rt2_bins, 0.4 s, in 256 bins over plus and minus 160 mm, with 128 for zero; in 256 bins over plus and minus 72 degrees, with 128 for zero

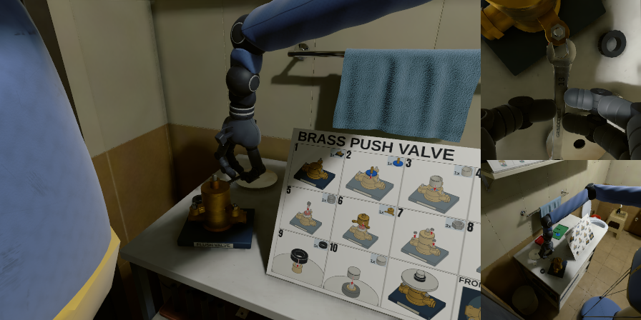R 755 14 884, 7 10 -99, 37 92 12, 6, tips 0 -16 159, 15 13 161, -15 12 160. Camera 69 -281 1276, 84 36 -42, 37 -93 -4

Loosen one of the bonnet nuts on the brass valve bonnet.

0 125 121 128 128 128 116 255 128 128 128 128 128 128 128 128 128
